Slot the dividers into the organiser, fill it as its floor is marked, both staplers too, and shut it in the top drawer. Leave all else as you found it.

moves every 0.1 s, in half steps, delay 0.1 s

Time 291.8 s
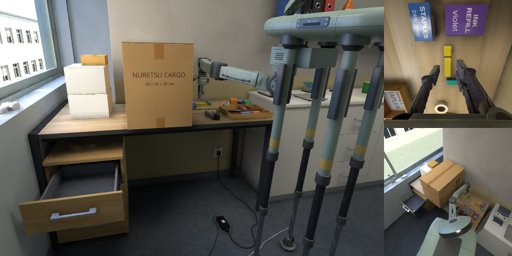C520 R524598689500600500476500597037e543541601

R500524500
R500544500
R500550500
R500540500500500500477e499512501
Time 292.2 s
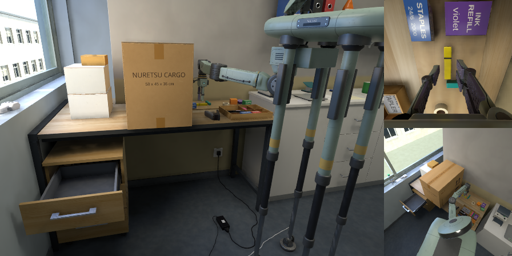C520 R523603689500600500476500597037e542544601

R501522499
R501506499
hold
hold
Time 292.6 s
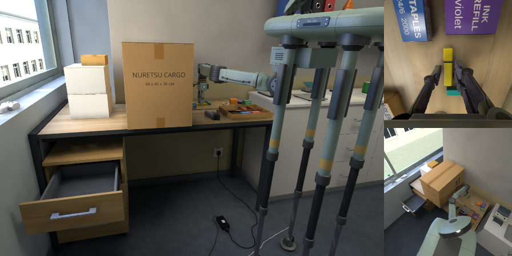C520 R524608689500600500476500597026e542545600

hold
hold
R500500500500500500493
R500496500500500500504
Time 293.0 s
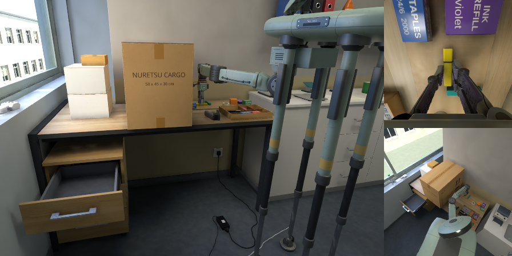C520 R524608689500600500476500597018e542546600

R500474500
R503448500500502500500
R517440492500512500500
R538448482500526500500
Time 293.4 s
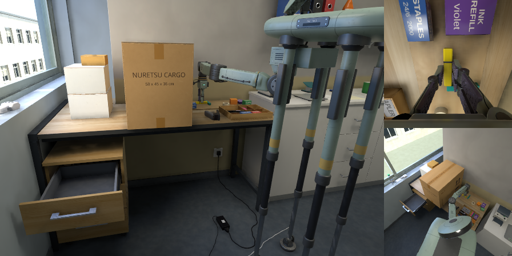C520 R524603689500600501477499597018e542543600

R566466468497544500500e480472463
R591482458499560499500
R602492452499568499500
R603494451499568499500e482494465
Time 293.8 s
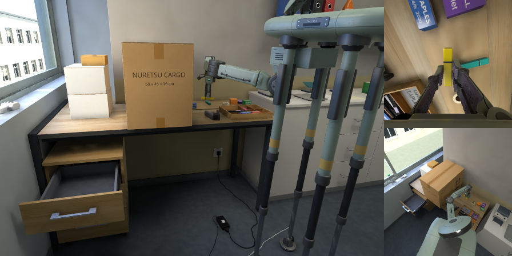C520 R538595683499600501508499600018e537538592

R603494451499568499500e487492473
R603494451499570499500e490498479
R605494452497570497500e496498490
R608494452497570497500e499498496
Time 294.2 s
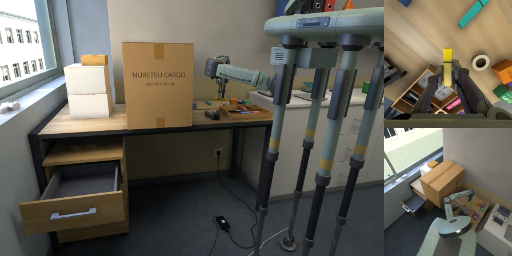C520 R560593672499600501556500583018e534536585

R605496452499568499500e500500500
R602498452499566499500e503506508
R591506458499556499500e504508513
R574514466499542499500e504506513
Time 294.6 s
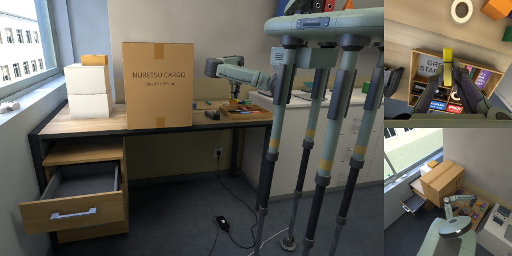C520 R582592661499600501590500544018e534536585

R555524476499522499500
R538526484
R520518492
hold
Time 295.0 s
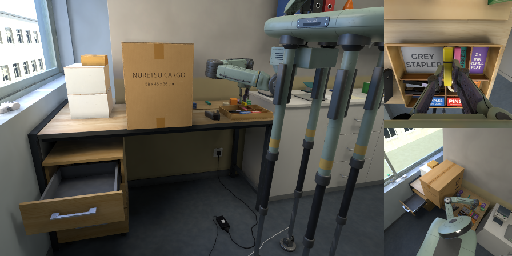C520 R595596655499600500597500526018e535538588

hold
hold
R500514500
R501530499500502497500
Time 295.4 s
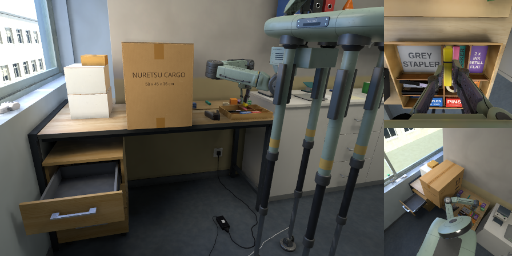C520 R596598655500600500597500526018e535539588

R501534499
R500530500500500500512
R500518500
hold
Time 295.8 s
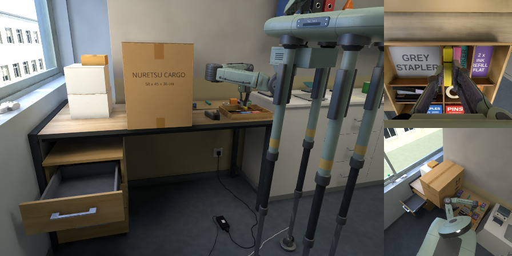C520 R596604655501600500597499525022e535543588

hold
R500500500
hold
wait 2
R494474506500500500506e500482497
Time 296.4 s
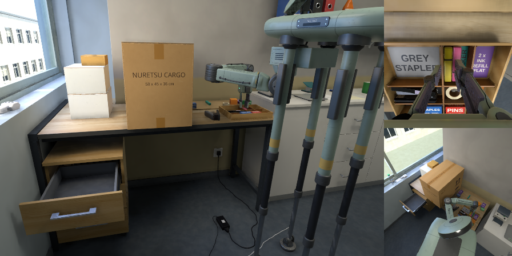C520 R596605655501600500597500525030e535543588

R487452510500494500500e503468497
R477456517500470500500
R470474524500444500500
R462486532500434500500
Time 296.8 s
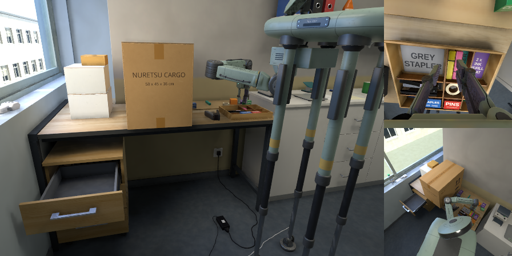C520 R592597658501600500591499541036e535538588

R458492537500432500500e504488504
R456496538500430500500e506484506
R453494538501428501500e506486506
R455496537501430501500e504490504
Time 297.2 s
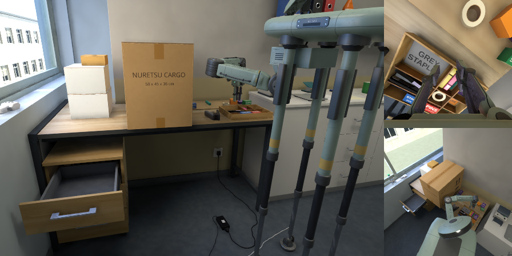C520 R583595666501600500559500581036e536536588

R453496538500428500500e507492510
R456494538500430500500e507492510
R455494537501428501500e508494514
R455496537501428501500e508496514
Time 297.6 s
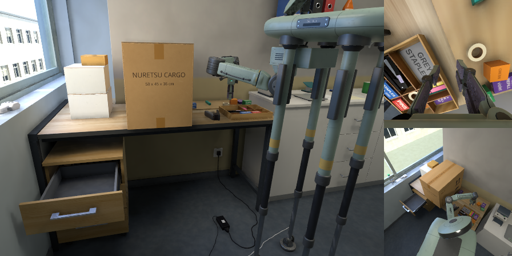C520 R573594674500600500509500600036e537534590

R455498537500428500500e511494517
R458498537500428500500e513492518
R459496535501428501500e513494518
R460496534501428501500e513496518
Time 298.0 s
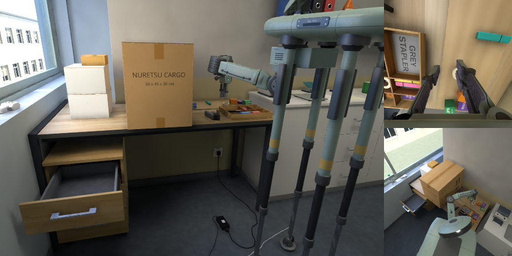C520 R563593682500600500455500589036e539533594

R462498532501430501500e514496520
R460498531501430501500e514500523
R462498532500430500500e517504525
R460500534500428500500e520504528
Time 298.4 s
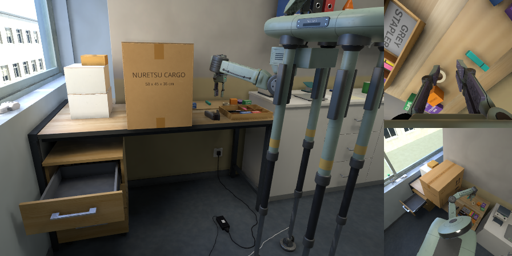C520 R555592689500600500416500554036e543533599

R462500532501430501500e520500525
R463502531501430501500e521502527
R463502531501432501500e524506530
R466510528501444501500e523510528
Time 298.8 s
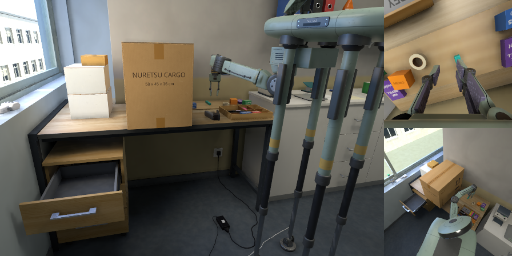C520 R546593696500600500400500503036e547533605

R466514528501456501500
R467522527500476500500
R472526525
R482520516
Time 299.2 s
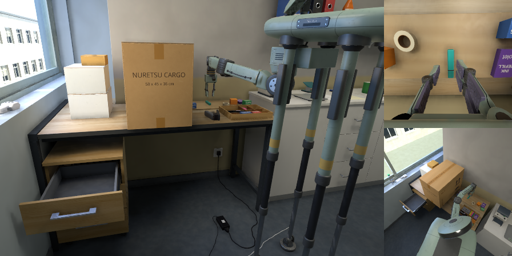C520 R539596702500600500403500476036e553537612

hold
hold
hold
R499522501501498501500
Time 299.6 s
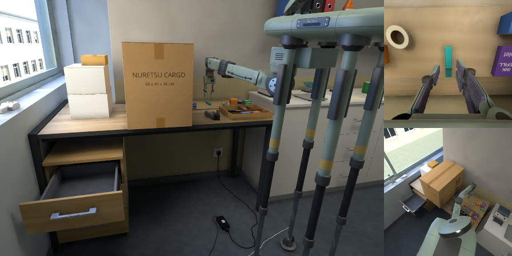C520 R538598703500600500403500476036e556539615

R497544503
R499550501500498500500
R500538503500498500478
R501522501
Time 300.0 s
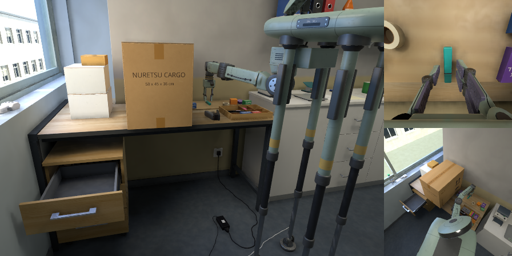C520 R537606704499600500403500475036e555543615

hold
hold
hold
R500500500500500500492
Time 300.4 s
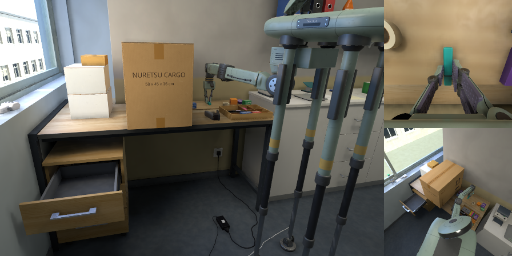C520 R537608704499600500403499475018e555545615

hold
hold
R500494500500500500504
R500474500
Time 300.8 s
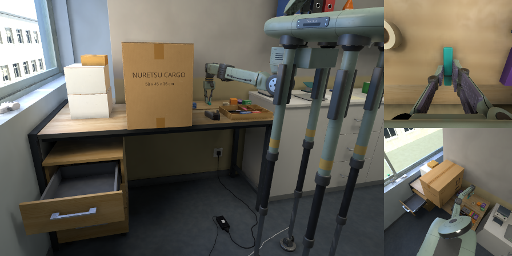C520 R537608704499600500403499475018e555544615

R501452499e503470500
R514440489e490458484
R534444477
R562464458
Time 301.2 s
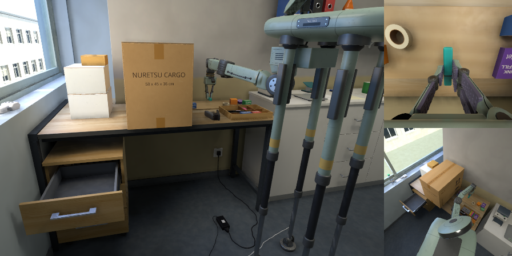C520 R540598702499600501403499475018e554539614

R586482442e453466439
R598490434e460468443
R600492431e470472450
R602494429e477474458
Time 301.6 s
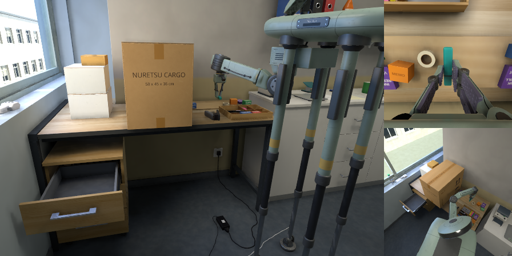C520 R558594690498600501403499475018e545531601

R603494431e486476469
R603494431e493474476
R603494431
R603494431
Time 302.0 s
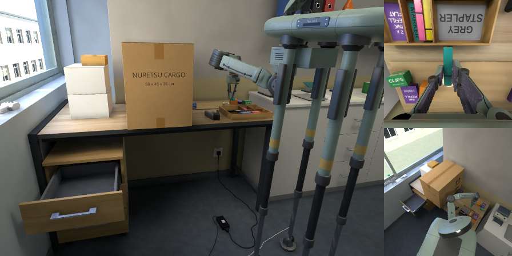C520 R580592675499600501403499475018e541525594

R599496435e504482496
R582506446e504496504
R565516458e497526511
R548524469e496534513
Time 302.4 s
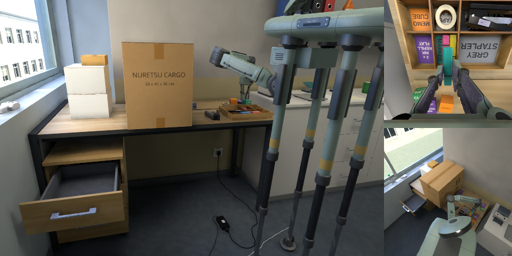C520 R599593661499600501403499475018e542522592

R535526479
R518516490
R506504497
hold
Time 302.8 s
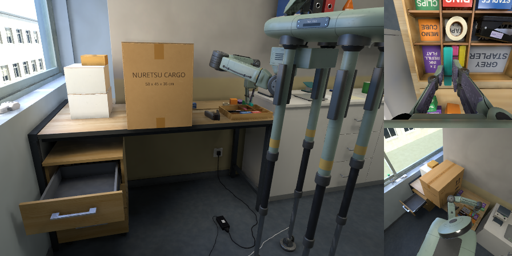C520 R606597658499600500403499475018e542527595

R500500500
R500504500
R501516501
R503530503499500499500
R501536501
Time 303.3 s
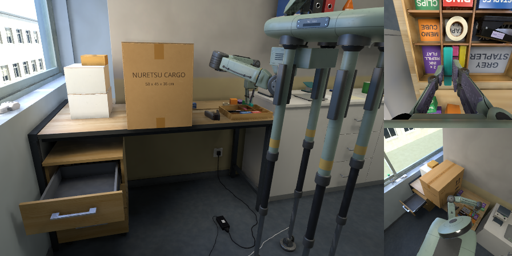C520 R606598658499600500403499475018e542527595

R500532500501500499513
R501518499
R500504500
hold
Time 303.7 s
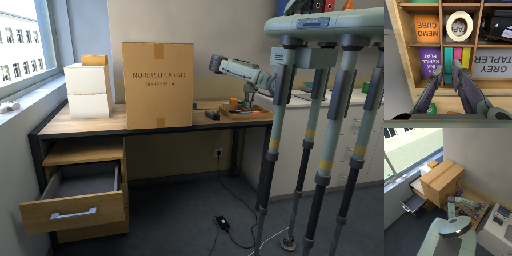C520 R606605658500600500403500475023e541531596

hold
hold
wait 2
R494474506500500500539e504482499
R484450516e504474496
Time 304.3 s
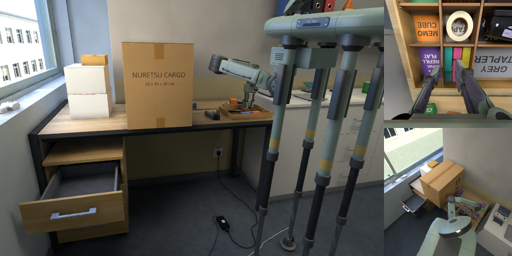C520 R606604658500600500403500475031e541531596

R463454540e504484499
R441472562e506496506
R431484575
R426490579
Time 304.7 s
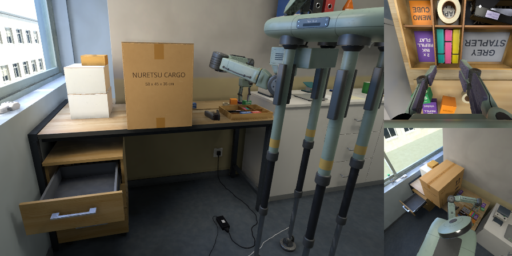C520 R596596668501600500403501474055e542528595

R425492581e514512525
R425494578e518508530
R433502569e520512531
R442512561
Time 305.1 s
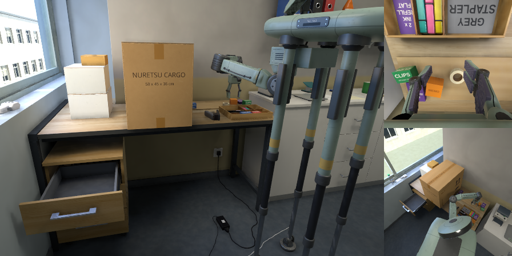C520 R580594685501600500403501474070e545531601

R455520548501498501500
R466524537
R483516520
hold
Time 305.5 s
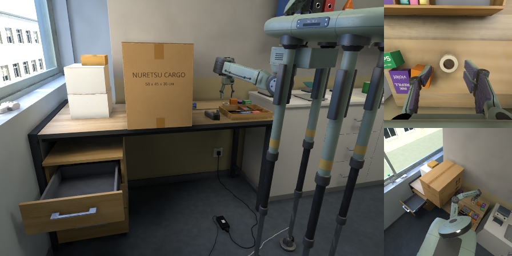C520 R571598694501600499404501474070e548535607

R500500500
hold
R500504500
R500518500
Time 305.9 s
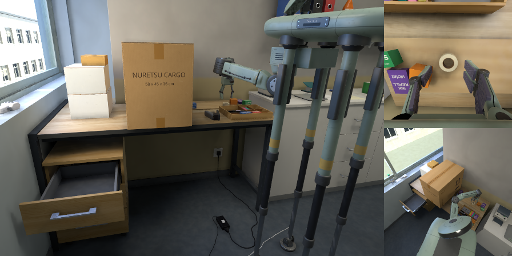C520 R571598695501600500404501474070e549536607

R500532500500502503500
R499536499e499510501
R500532500e500508503
R500528500
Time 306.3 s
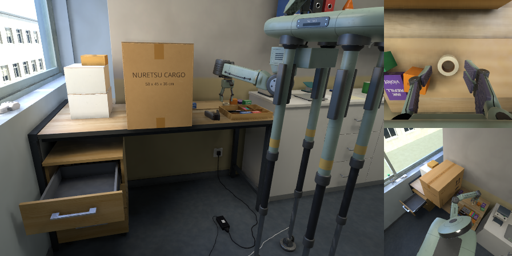C520 R571604695499600500403499475070e548538607

R500524500
R500514500
hold
R500500500
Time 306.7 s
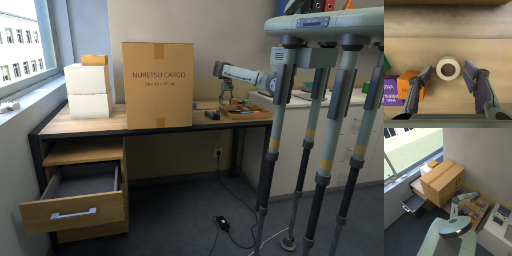C520 R571609695499600500403499475070e548540608

R500500500500500500477
hold
hold
hold
hold
